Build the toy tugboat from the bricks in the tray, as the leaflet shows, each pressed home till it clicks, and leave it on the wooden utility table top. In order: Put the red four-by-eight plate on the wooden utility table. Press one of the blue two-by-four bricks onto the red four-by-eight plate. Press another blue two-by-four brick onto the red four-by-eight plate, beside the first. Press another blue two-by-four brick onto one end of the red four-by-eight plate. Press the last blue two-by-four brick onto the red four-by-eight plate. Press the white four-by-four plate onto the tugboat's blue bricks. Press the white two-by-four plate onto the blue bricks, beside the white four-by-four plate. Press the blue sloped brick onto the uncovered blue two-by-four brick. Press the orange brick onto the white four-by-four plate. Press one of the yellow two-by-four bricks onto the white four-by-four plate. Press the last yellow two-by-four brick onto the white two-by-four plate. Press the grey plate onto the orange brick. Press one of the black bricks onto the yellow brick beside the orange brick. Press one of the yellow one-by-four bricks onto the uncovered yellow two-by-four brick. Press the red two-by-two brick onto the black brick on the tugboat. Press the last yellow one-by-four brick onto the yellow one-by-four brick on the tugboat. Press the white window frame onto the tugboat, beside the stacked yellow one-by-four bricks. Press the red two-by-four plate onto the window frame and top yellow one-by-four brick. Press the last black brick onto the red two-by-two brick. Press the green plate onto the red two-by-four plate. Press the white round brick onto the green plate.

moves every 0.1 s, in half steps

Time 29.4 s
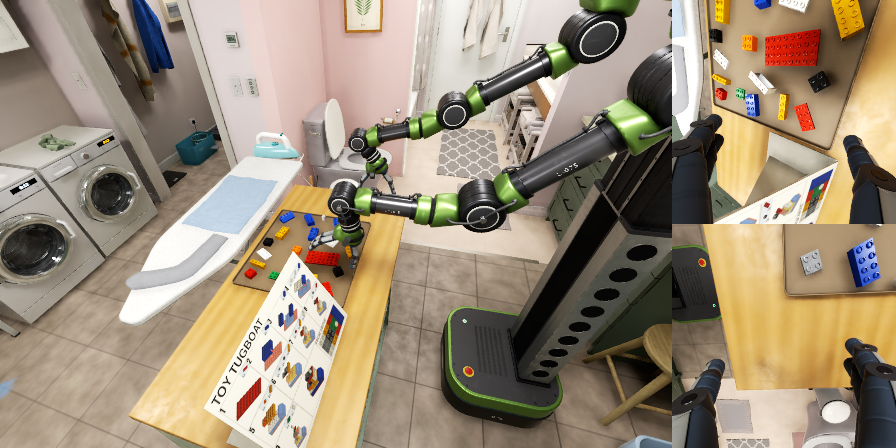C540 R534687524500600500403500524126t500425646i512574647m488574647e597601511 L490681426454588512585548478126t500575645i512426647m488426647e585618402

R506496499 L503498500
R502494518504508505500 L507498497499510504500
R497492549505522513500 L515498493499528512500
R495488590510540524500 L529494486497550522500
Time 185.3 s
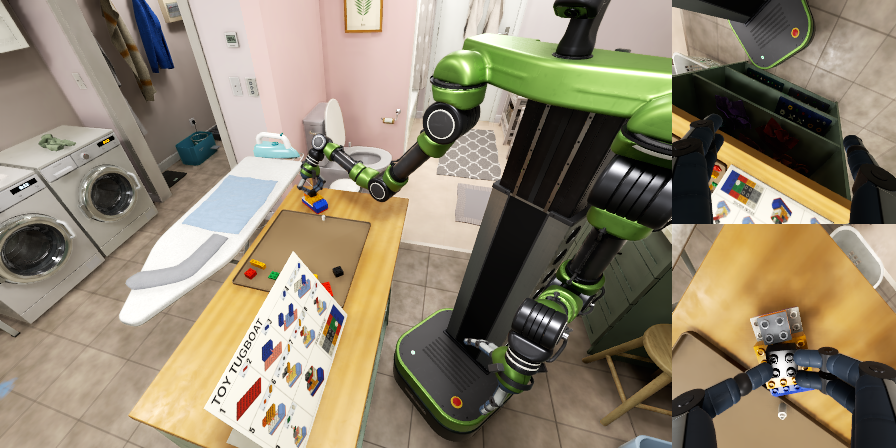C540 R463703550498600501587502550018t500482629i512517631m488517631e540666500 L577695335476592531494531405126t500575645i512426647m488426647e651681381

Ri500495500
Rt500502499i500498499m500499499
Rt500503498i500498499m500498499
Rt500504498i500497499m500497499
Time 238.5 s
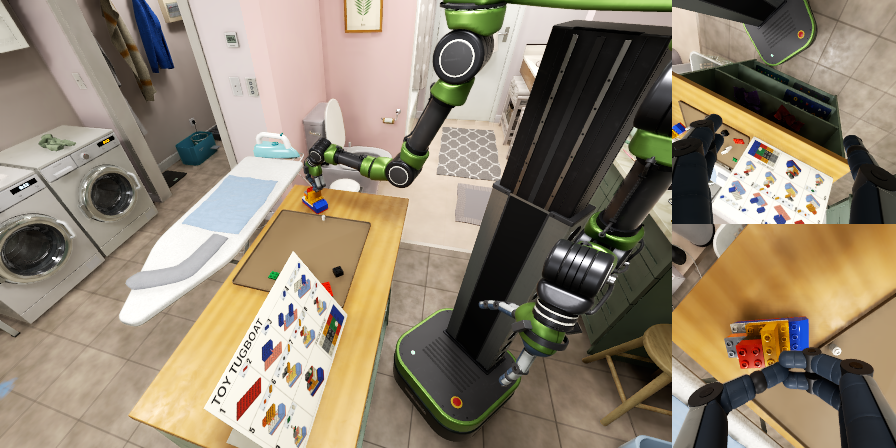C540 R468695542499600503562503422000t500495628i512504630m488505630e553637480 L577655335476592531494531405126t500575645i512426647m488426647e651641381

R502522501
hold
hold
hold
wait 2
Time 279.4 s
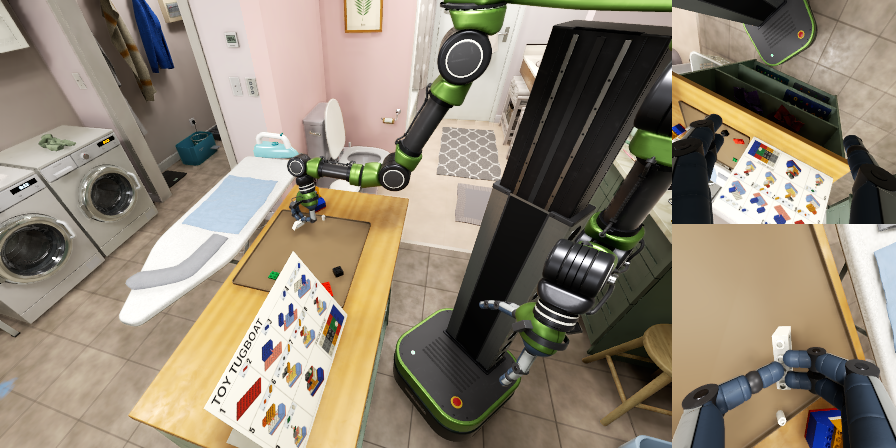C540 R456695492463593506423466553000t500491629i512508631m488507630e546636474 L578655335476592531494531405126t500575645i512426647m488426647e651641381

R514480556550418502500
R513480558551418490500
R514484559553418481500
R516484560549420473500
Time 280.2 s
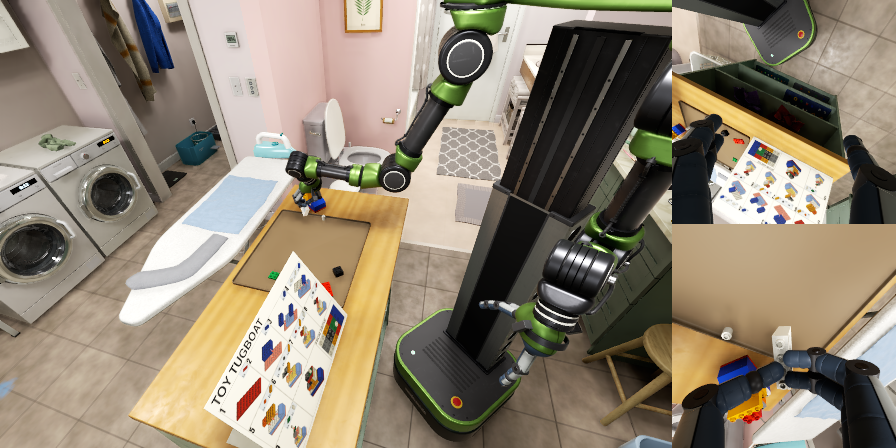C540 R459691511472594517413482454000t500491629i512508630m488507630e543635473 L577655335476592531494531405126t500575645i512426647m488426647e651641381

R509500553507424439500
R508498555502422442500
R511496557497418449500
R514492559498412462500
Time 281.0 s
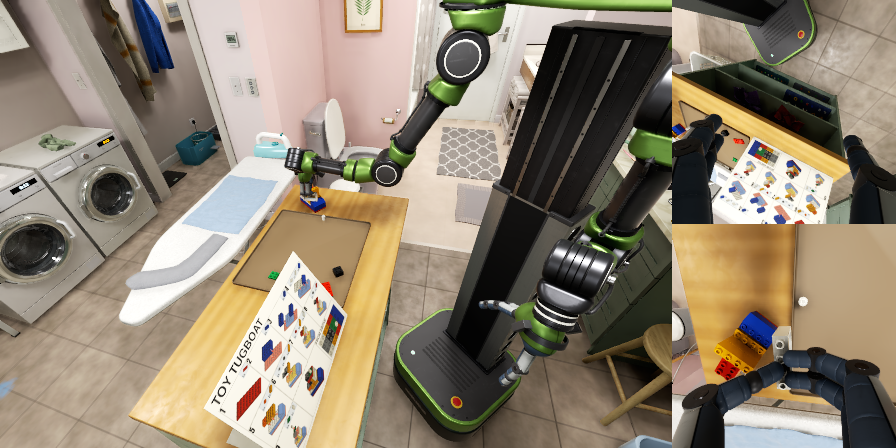C540 R463689530502599512489512401000t500491629i512508631m488507630e541633477 L577655335476592531494531405126t500575645i512426647m488426647e651641381

R518482564504402501500t500510493i500492496m500494497
R518484564504404501500
R516488560505410503500
R514492549505424503500i500492495
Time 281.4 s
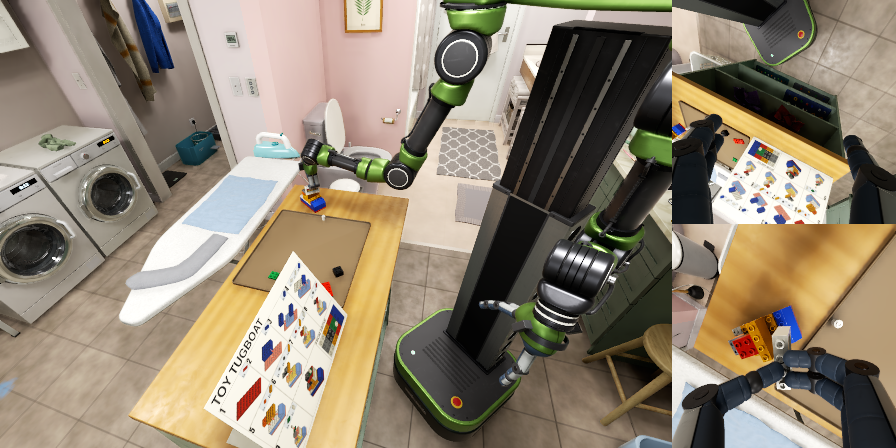C540 R465687540496599512541513410000t500491629i512508631m488507630e551637478 L577655335476592531494531405126t500575645i512426647m488426647e651641381

R512500538503440502500
R508522523502462501500t500509494i500493496m500495498
R505540513t500508495i500494497m500496498
R501552506
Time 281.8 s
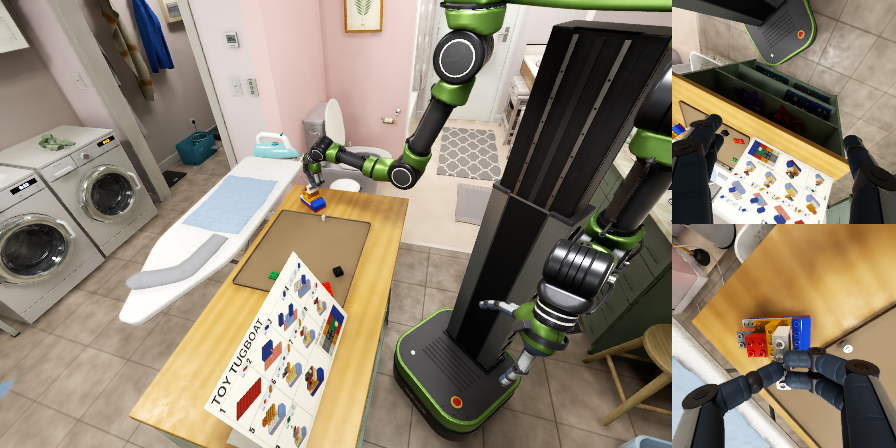C540 R466690545492599512563515424000t500491629i512508631m488507630e555638479 L577655335476592531494531405126t500575645i512426647m488426647e651641381

R500550503
R502536501502500501500
R502520501
R503508500
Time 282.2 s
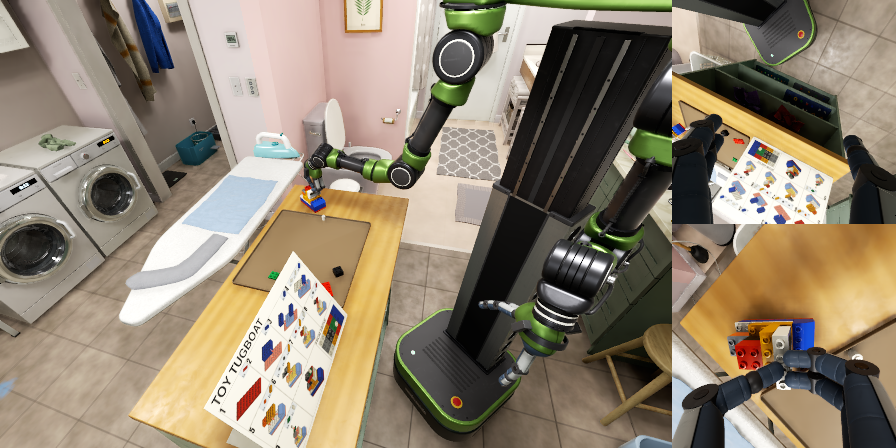C540 R466697546491599512564515425000t500491629i512508631m488507630e555638479 L577655335476592531494531405126t500575645i512426647m488426647e651641381

hold
hold
hold
hold
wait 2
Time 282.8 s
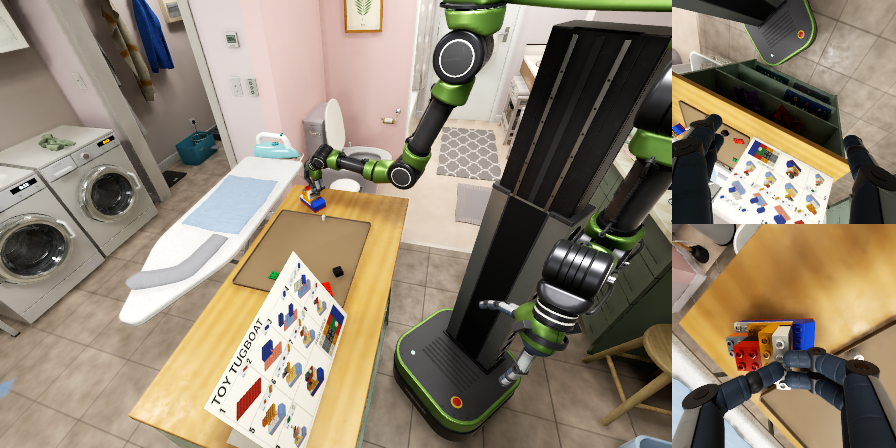C540 R466697546491599512564515425000t500491629i512508631m488507630e555638479 L577655335476592531494531405126t500575645i512426647m488426647e651641381

R502500501497502500500
R500500503496502499500
R500502503
R502504501496502499500
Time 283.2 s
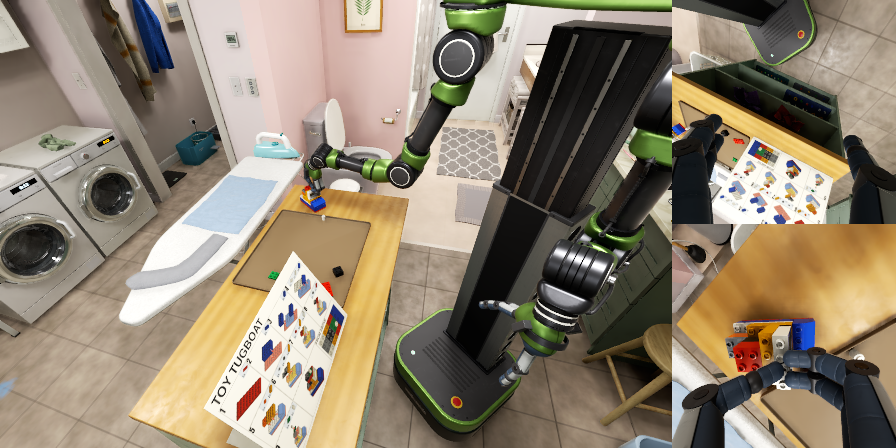C540 R465698546492599511563514424000t500491629i512508631m488507630e554637480 L577655335476592531494531405126t500575645i512426647m488426647e651641381

R502506501492502494500
R502508501485500490500
R502510501482500484500
R502516501482500484500t500508494i500493496
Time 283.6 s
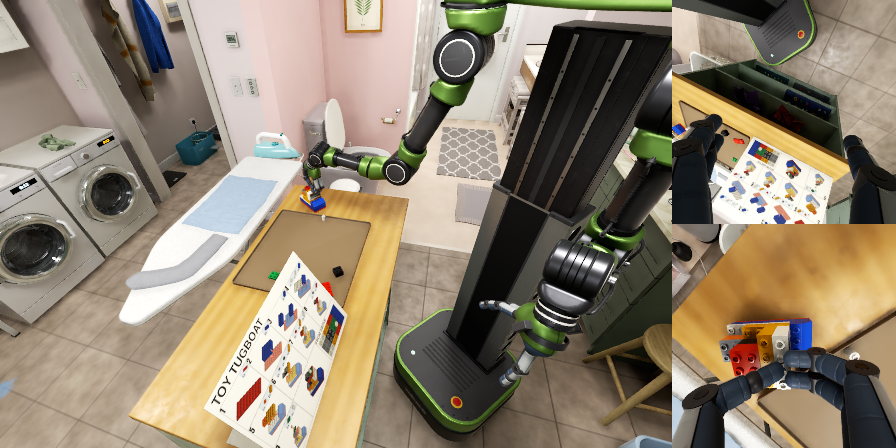C540 R465699546497600503563504423000t500491629i512508631m488508631e550636482 L578655335476592531494531405126t500575645i512426647m488426647e651641381

R503520500487500488500t500509494m500495498
R504522498490500493500t500510494i500491495m500494497
Rm500493497
Ri500490495
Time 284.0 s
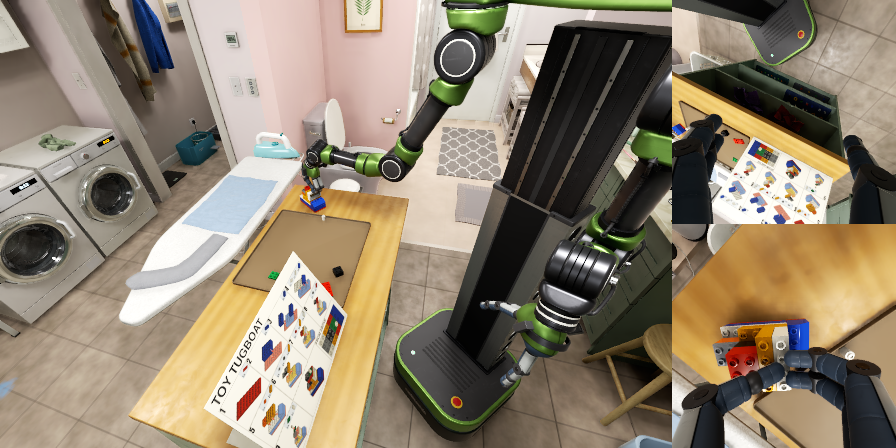C540 R465699546501600499563499423000t500492628i512509631m488508630e547634485 L578655335475592532494531405126t500575645i512426647m488426647e651641381

hold
hold
R505510496505500503500t500505497i500495497m500496498
R505502496511500508500t500499500i500499500m500499500
R505498496516500512500t500498500i500501500m500502500
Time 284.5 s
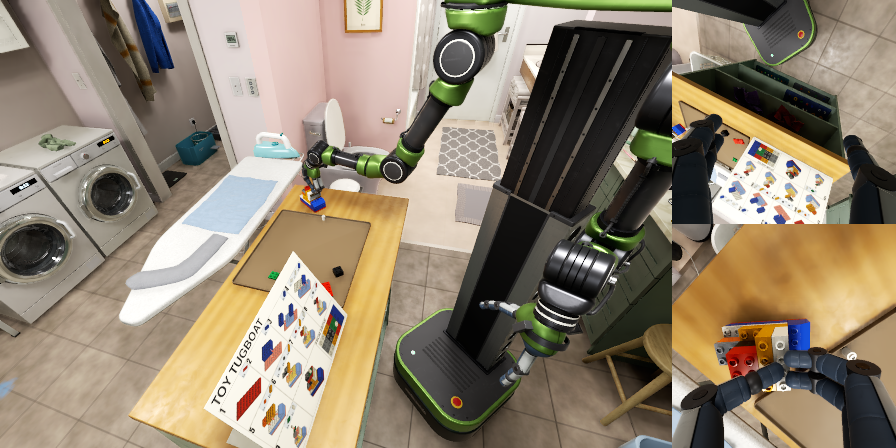C540 R465699546498600502563503423000t500491628i512508630m488508630e548635484 L578655335476592531494531405126t500575645i512426647m488426647e651641381

R505494496515500510500t500497500i500503500m500503500
R504482498510500510500t500496500i500505500m500505500
R505472493505498506500t500491500i500509500m500509500
R506476470502492501500t500484501i500516500m500516500
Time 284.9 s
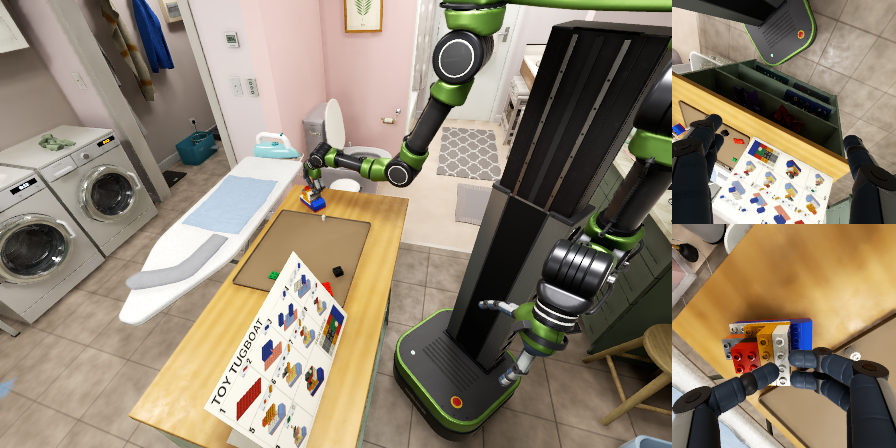C540 R466697545493599508563510423012t500485628i512514630m488514630e553637481 L577655335476592531494531405126t500575645i512426647m488426647e651641381

R510486438500484500500t500485501i500515500m500515500
R515502400498474499500
R520512369498466499500
R522516351498462499500
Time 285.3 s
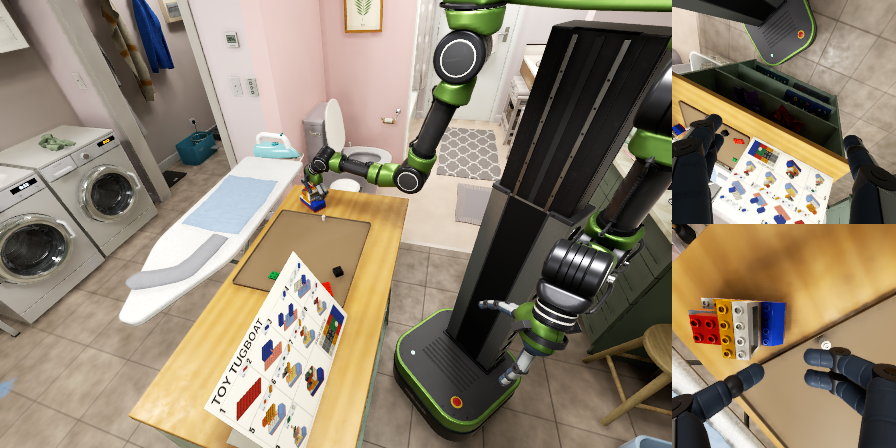C540 R467697530493600506574509433038t500472629i512527630m488527630e559640475 L577655335476592531494531405126t500575645i512426647m488426647e651641381

R524518345498462499500
R524518345498462499500
R521518346497464498500
R521520346497464498500
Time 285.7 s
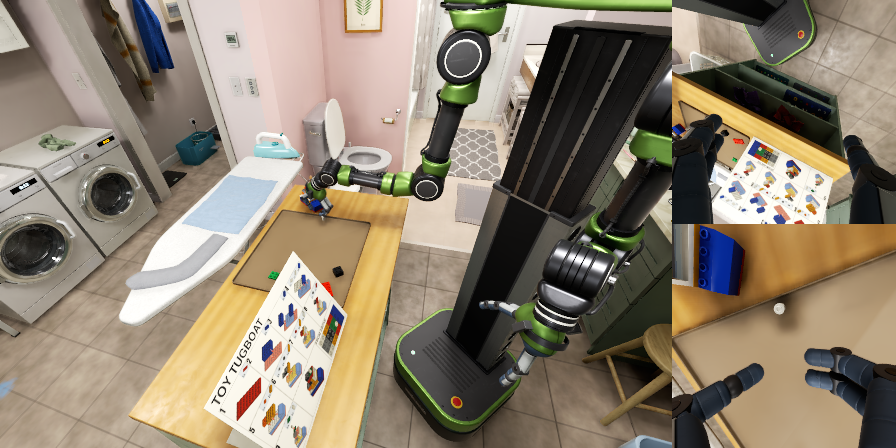C540 R471700504493600505586508450039t500472629i512528630m488527630e570642467 L577655335476592531494531405126t500575645i512426647m488426647e651641381

R521520346497464498500
R524520345497462498500
R521518346497460498500
R521518346497458498500
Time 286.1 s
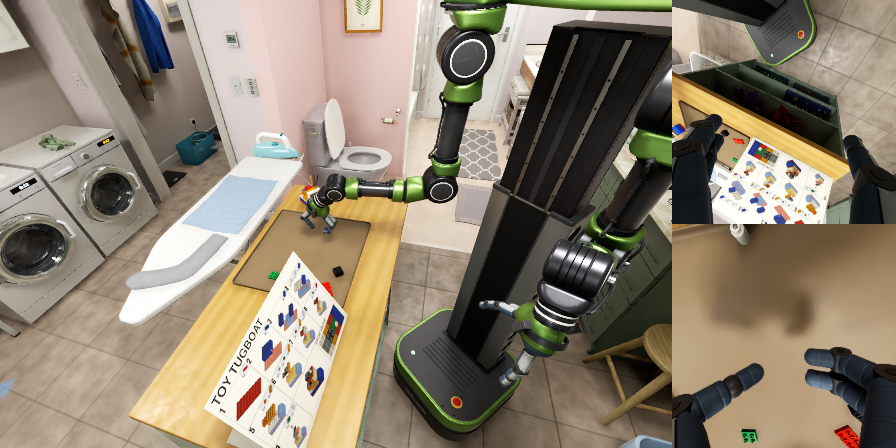C540 R474704479494600503595506469039t500472629i512528630m488527630e579642464 L577655335476592531494531405126t500575645i512426647m488426647e651641381

R521520346497458498500
R521520346497458498500
R523520344498458496500
R521520346500456497500
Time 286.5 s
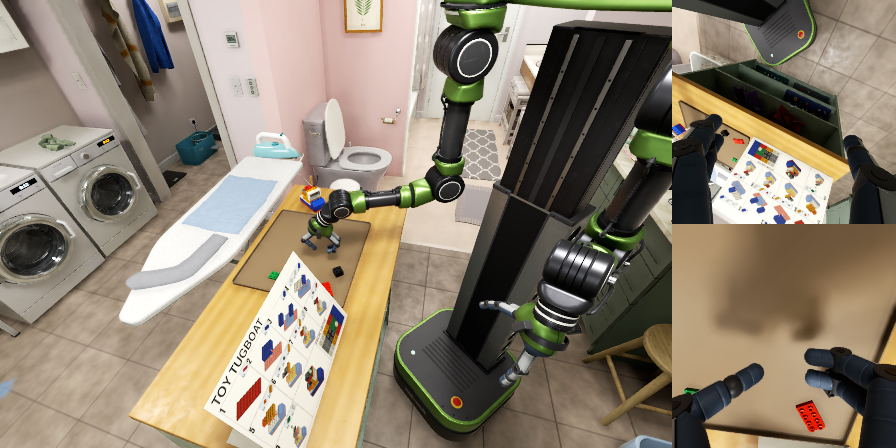C540 R477707454496600501600505492039t500472629i512528630m488527630e582642464 L577655335476592531494531405126t500575645i512426647m488426647e651641381

R521520346500456497500
R519520349498458499500
R518518358497462498500
R516520381497468498500
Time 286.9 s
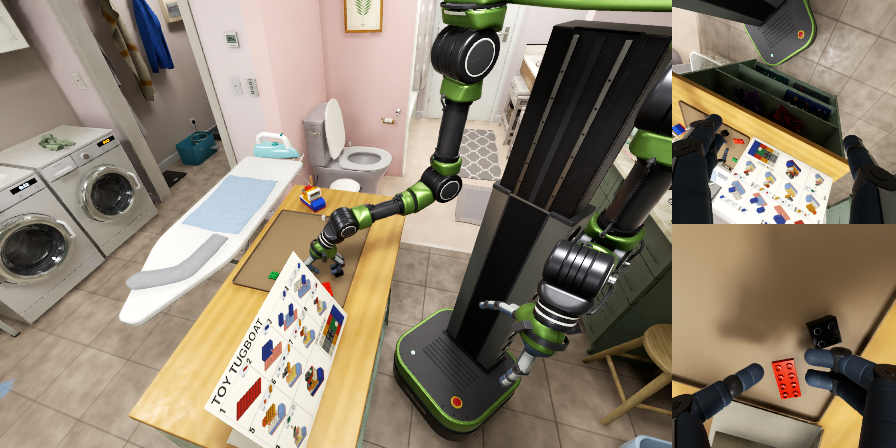C540 R481710430497600501599503516039t500472629i512528630m488527630e580642464 L577655335476592531494531405126t500575645i512426647m488426647e651641381

R513520409497476498500
R508524444498484499500
R504524473
R501520491
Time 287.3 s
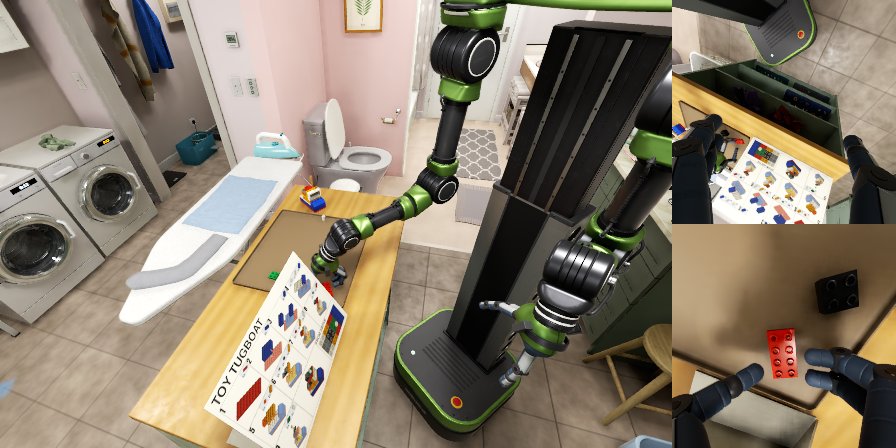C540 R482714421497600500597502524039t500472629i512528630m488527630e576642463 L577655335476592531494531405126t500575645i512426647m488426647e651641381

R500512500
R502508501
hold
hold
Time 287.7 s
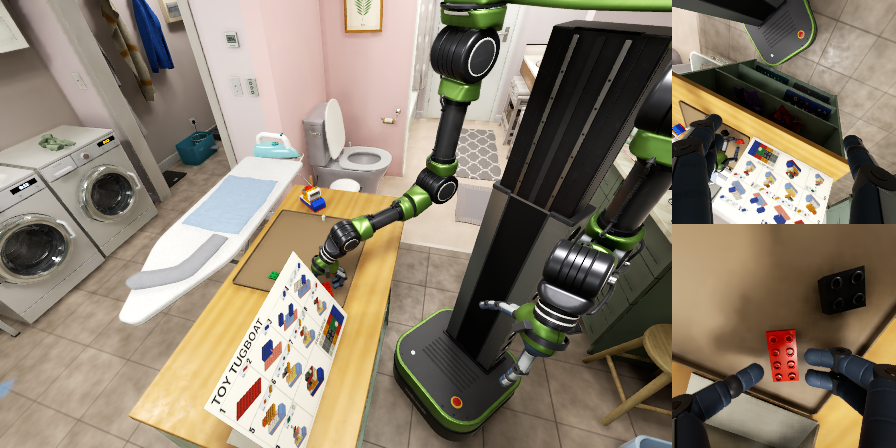C540 R482716421497600500597503524039t500472629i512528630m488527630e576642463 L578655335476592531494531405126t500575645i512426647m488426647e651641381

hold
R503506502t500504500i500496500m500496500
R505514503t500505500i500495500
R505518503m500495500
R503514502t500505500i500495500m500496500
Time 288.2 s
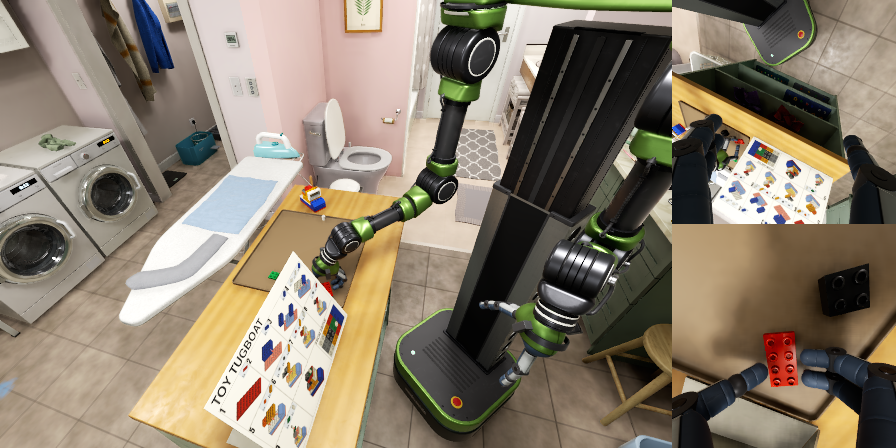C540 R482718421497600500597503524030t500476629i512523630m488523630e576642463 L578655335476592531494531405126t500575645i512426647m488426647e651641381

R502508501t500505500i500495500m500496500
Ri500495500m500496500
Rt500505500i500495500m500496500
Rt500505500i500495500m500496500
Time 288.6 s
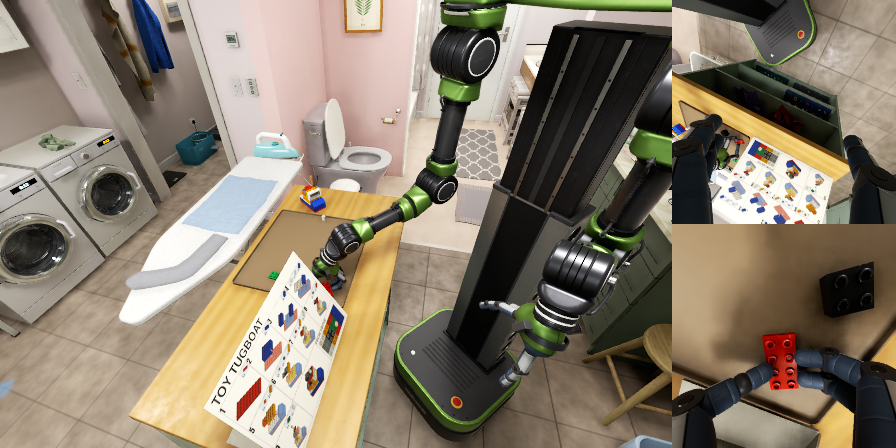C540 R482719421497600500597503524019t500482629i512518630m488519630e576642462 L577655335476592531494531405126t500575645i512426647m488426647e651641381

Ri500495500m500496500
R502496501t500505500i500495500m500496500
R502486501t500500501i500500501m500496500
R502472501m500496501
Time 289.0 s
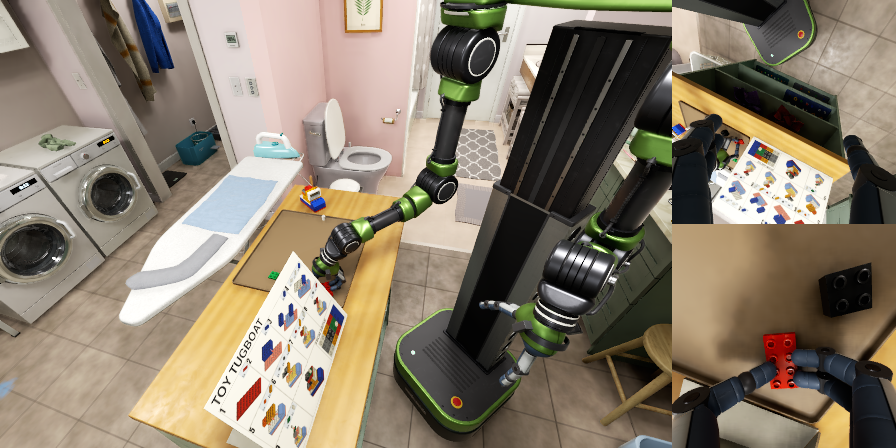C540 R482718421497600500597503524015t500484630i512516631m488516631e576642463 L577655335476592531494531405126t500575645i512426647m488426647e651641381

R502464501t500504497i500497498m500498499
R502462501t500509494i500494496m500496497
R503472500t500512492i500492495m500493495
Rt500511493
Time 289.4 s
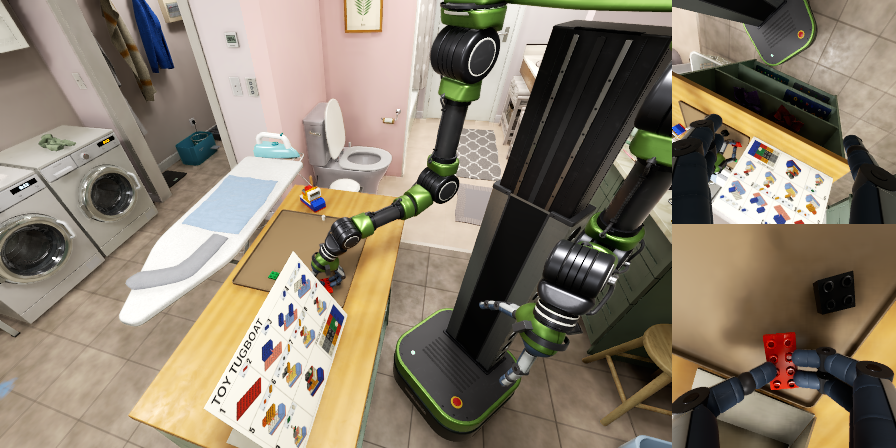C540 R482713421497600499597503524015t500484630i512516631m488516631e577642463 L578655335476592531494531405126t500575645i512426647m488426647e651641381

Ri500491496
R502498501
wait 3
R497486525500506500500
R493476551500514500500
